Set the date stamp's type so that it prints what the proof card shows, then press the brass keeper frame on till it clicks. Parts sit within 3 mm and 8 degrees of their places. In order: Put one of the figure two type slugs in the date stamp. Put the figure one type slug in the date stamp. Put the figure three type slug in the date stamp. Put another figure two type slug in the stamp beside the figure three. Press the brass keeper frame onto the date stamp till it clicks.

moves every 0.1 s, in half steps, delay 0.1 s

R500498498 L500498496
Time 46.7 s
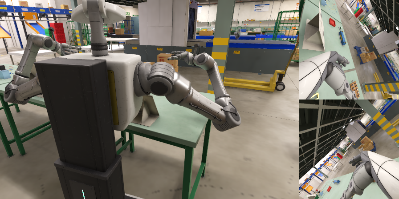C523 R533547534405506529529498596104t509490633i525612635m507613635r489613631e588604433 L375539559580521556559458431104t509510633i525388635m506387635r489387631e313588479

E493500
L500498498 E473499
E445499
E413498
E384497
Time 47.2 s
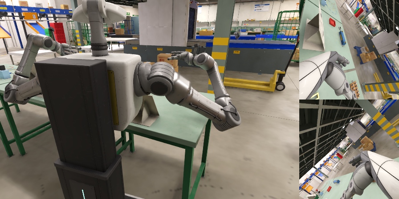C523 R533547534405506529529498596104t509490633i525612635m507613635r489613631e588604433 L375539559580521556559458431104t509510633i525388635m506387635r489387631e313588479

E361497
E346496
E340496
E343496
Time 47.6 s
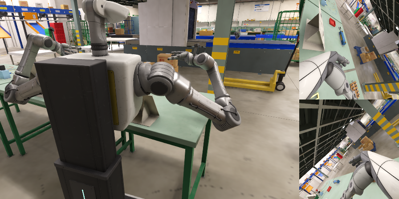C523 R533547534405506529529498596104t509490633i525612635m507613635r489613631e588604433 L375539559580521556559458431104t509510633i525388635m506387635r489387631e313588479

E354497
E373497
E399498
E431498
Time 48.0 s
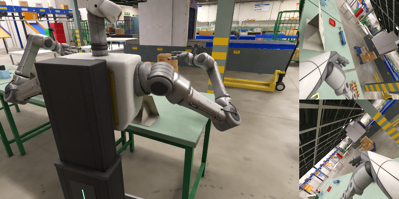C523 R533547534405506529529498596104t509490633i525612635m507613635r489613631e588604433 L375539559580521556559458431104t509510633i525388635m506387635r489387631e313588479

hold
hold
hold
hold
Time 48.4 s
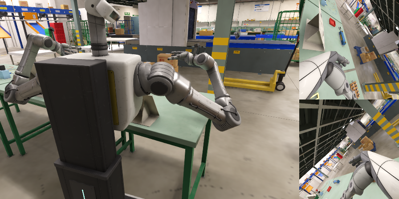C523 R533547534405506529529498596104t509490633i525612635m507613635r489613631e588604433 L375539559580521556559458431104t509510633i525388635m506387635r489387631e313588479

hold
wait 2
B499499501
B495496504
B490491509
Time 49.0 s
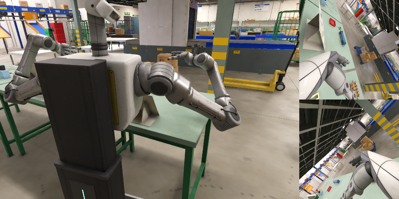C523 R533547534404506529529498596104t509490633i525612635m507613635r489613631e588604433 L375539558580521556559458431104t509510633i525388635m506387635r489387631e313588477

B484486515
B477481520
R503498492 B472476525
B468472530
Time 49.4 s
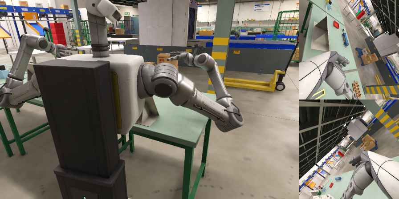C523 R530547527403506523523498597104t509490633i525612635m507613635r489613631e592604429 L371539542577521561563458435104t509510633i525388635m506387635r489387631e315588458

B463468534
B459464538
B455460541
B452457544
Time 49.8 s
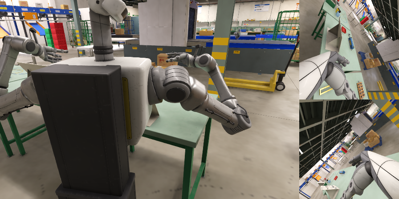C523 R527547515401506512512498599104t509490633i525612635m507613635r489613631e599604425 L367539512570521569570458442104t509510633i525388635m506387635r489387631e320588422

B449455547
B448454548
B447452549
B446451550
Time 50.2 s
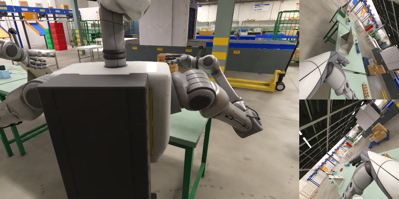C523 R524547498400506498498498600104t509490633i525612635m507613635r489613631e608604419 L367539473559521578577458453104t509510633i525388635m506387635r489387631e333588377

B446451551
B447452550
B448454548
B449455547
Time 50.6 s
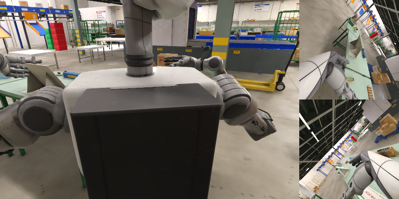C523 R525547481402506483483498599104t509490633i525612635m507613635r489613631e619604415 L372539432547521586584458465104t509510633i525388635m506387635r489387631e353588333

B452457544
B455460541
B459464538
B463467534
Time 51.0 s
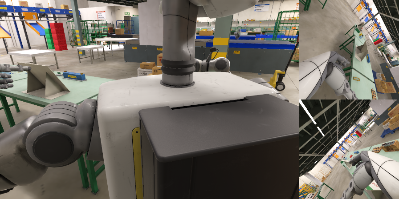C523 R527547466404506471471498596104t509490633i525612635m507613635r489613631e629604413 L382539399536521591587458476104t509510633i525388635m506387635r489387631e375588298

B467471530
B472476526
B478481521
B483486515
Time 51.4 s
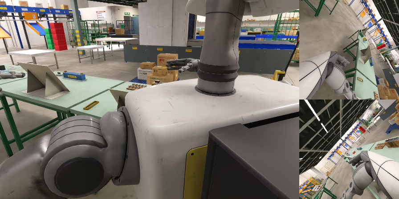C523 R529547457407506464464498593104t509490633i525612635m507613635r489613631e635604412 L390539379528521594589458483104t509510633i525388635m506387635r489387631e391588277

B489491510
B495496505
B499497502
B500496501
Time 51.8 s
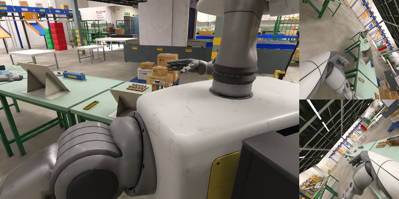C523 R530547456408506462462498592104t509490633i525612635m507613635r489613631e636604412 L392539374526521594589458484104t509510633i525388635m506387635r489387631e395588273

B500493503
B500490504
B499486506
B499482508
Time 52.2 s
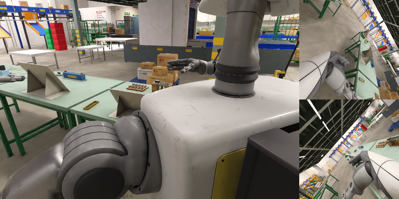C523 R532547457408506461461498592104t509490633i525612635m507613635r489613631e639604415 L395539374525521594589458485104t509510633i525388635m506387635r489387631e400588272

B499479509
B499476510
B499473512
B499469514
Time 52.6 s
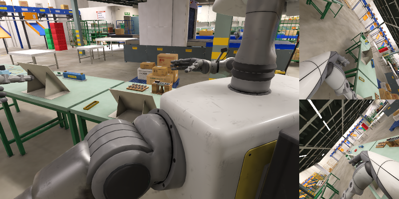C523 R537547460409506458458498591104t509490633i525612635m507613635r489613631e645604421 L403539372522521595590458488104t509510633i525388635m506387635r489387631e411588271

B499466515
B499464516
B498461518
B498457519
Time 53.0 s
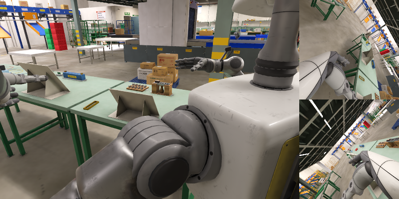C523 R544547465412506454453498588104t509490633i525612635m507613635r489613631e654604432 L414539371518521596590458493104t509510633i525388635m506387635r489387631e427588270

B498454520
B499452521
B499449522
B498447523
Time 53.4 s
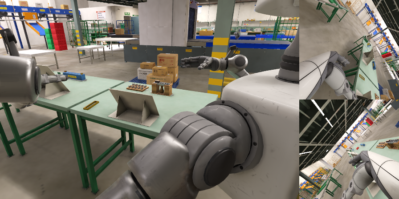C523 R553547472415506448448498585104t509490633i525612635m507613635r489613631e666604446 L430539370512521597591458498104t509510633i525388635m506387635r489387631e449588271

B498445525
B498442526
B498440527
B498438528
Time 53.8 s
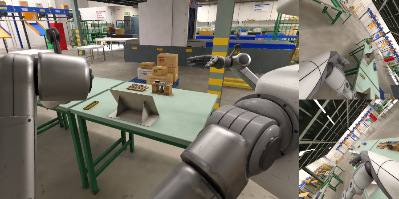C523 R564547481419506442441498581104t509490633i525612635m507613635r489613631e678604464 L449539370504521598590458505104t509510633i525388635m506387635r489387631e476588272

B499436528
B499433529
B498432530
B498431531
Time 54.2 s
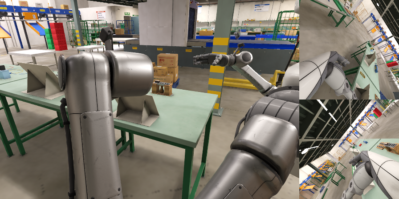C523 R575547493424506435435498576104t509490633i525612635m507613635r489613631e690604485 L470539372496521598590458513104t509510633i525388635m506387635r489387631e506588277

B498429531
B498427532
B498427532
B499426533
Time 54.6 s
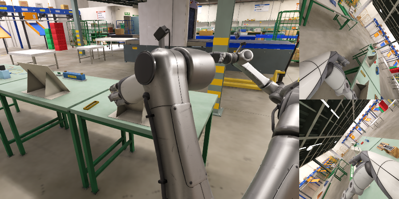C523 R587547506431506428428498569104t509490633i525612635m507613635r489613631e702604510 L494539376486521597588458522104t509510633i525388635m506387635r489387631e538588285

B499425534
B498423534
B498423534
B498423534
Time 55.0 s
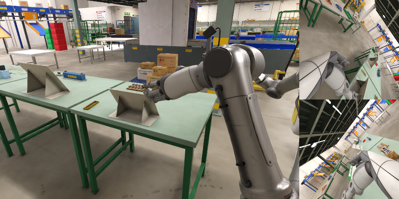C523 R597547522439506421421498561104t509490633i525612635m507613635r489613631e711604537 L518539383477521595585458530104t509510633i525388635m506387635r489387631e571588297

B499422534
B499422534
B498423535
B498423534
